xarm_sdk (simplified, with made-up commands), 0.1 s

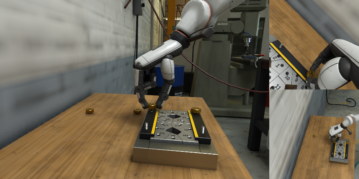R 569 10 78, 2 1 -100, 97 25 2, 9, tips 23 44 176, 24 85 178, 9 64 89, -14 61 80, -31 59 73. Base. Camera 520 618 243, 16 -97 -20, -99 -16 1
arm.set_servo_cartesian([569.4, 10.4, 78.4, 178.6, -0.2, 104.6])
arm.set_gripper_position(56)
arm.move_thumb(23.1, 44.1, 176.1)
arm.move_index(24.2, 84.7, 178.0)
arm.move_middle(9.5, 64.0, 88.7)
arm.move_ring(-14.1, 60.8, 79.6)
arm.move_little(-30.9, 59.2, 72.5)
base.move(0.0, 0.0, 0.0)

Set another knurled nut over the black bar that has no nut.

arm.set_servo_cartesian([569.0, 10.8, 75.8, 178.6, -0.3, 104.5])
arm.set_gripper_position(0)
arm.move_thumb(27.1, 71.1, 167.1)
arm.move_index(27.2, 58.7, 167.9)
arm.move_middle(9.4, 64.0, 88.5)
arm.move_ring(-14.3, 61.3, 79.2)
arm.move_little(-30.2, 58.7, 72.5)
